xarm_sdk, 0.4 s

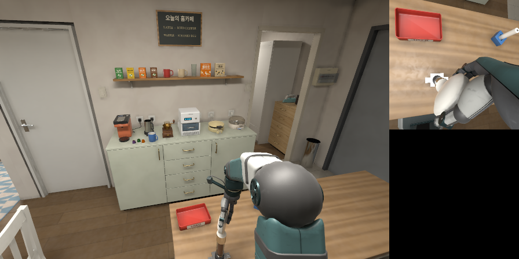R 483 -78 242, -45 41 -80, 59 -54 -61, 77, tips 13 1 124, 22 98 125, 4 88 125. Base. Camera 30 152 856, 90 -21 -39, -23 -97 0
arm.set_servo_cartesian([483.1, -77.8, 241.7, -142.7, 0.2, 47.5])
arm.set_gripper_position(684)
arm.move_thumb(13.3, 0.8, 124.5)
arm.move_index(22.1, 98.4, 124.8)
arm.move_middle(3.6, 87.7, 124.9)
base.move(0.0, 0.0, 0.0)

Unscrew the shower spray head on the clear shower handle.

arm.set_servo_cartesian([485.6, -79.0, 241.6, -143.3, 0.0, 74.5])
arm.set_gripper_position(560)
arm.move_thumb(16.4, 26.9, 124.1)
arm.move_index(20.2, 75.3, 126.0)
arm.move_middle(4.6, 88.7, 125.2)
base.move(-0.1, 0.0, 0.0)
